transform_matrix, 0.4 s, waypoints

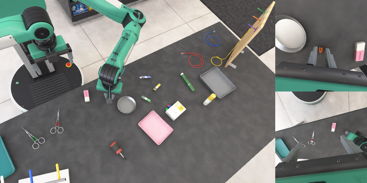R 494 86 270, 0 0 -100, 0 100 0, 110. L 591 266 23, 0 1 -100, -60 -80 0, 21. Camera 986 69 920, -35 33 -88, 49 86 13
right matrix: -1.000 0.000 -0.002 0.494 0.000 1.000 -0.002 0.086 0.002 -0.002 -1.000 0.270; gripper: 0.110
left matrix: 0.799 -0.601 -0.001 0.591 -0.601 -0.799 0.006 0.266 -0.005 -0.004 -1.000 0.023; gripper: 0.021

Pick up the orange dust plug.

right matrix: -1.000 0.000 -0.001 0.494 0.000 1.000 -0.001 0.086 0.001 -0.001 -1.000 0.270
left matrix: 0.799 -0.601 0.000 0.597 -0.601 -0.799 0.006 0.264 -0.004 -0.005 -1.000 0.010
